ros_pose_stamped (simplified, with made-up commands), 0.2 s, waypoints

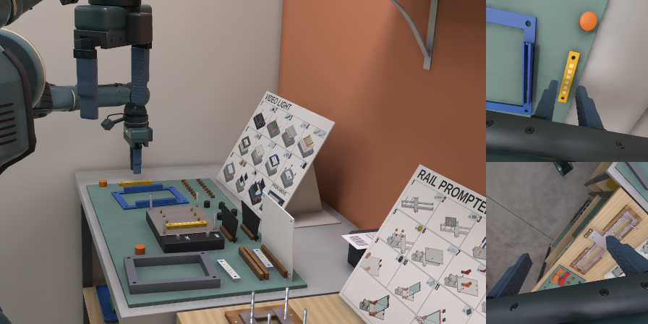R 333 -270 444, 0 0 -100, 43 90 0, 110. L 276 714 59, 0 0 -100, -29 96 0, 28. Base. Camera 431 -1147 620, 8 96 -28, 100 -7 4
right_pose: {position: {x: 0.3327, y: -0.2696, z: 0.4441}, orientation: {x: 0.218, y: 0.976, z: -0.001, w: 0.002}}
right_gripper: {position: 0.1100}
left_pose: {position: {x: 0.2764, y: 0.7145, z: 0.0591}, orientation: {x: -0.149, y: 0.989, z: -0.001, w: 0.001}}
left_gripper: {position: 0.0278}
base: {forward: 0.0000, left: 0.0000, turn_left: 0.000}

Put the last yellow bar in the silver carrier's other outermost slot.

left_pose: {position: {x: 0.2766, y: 0.7154, z: 0.0371}, orientation: {x: -0.149, y: 0.989, z: 0.000, w: 0.001}}
base: {forward: 0.0000, left: -0.0001, turn_left: 0.000}
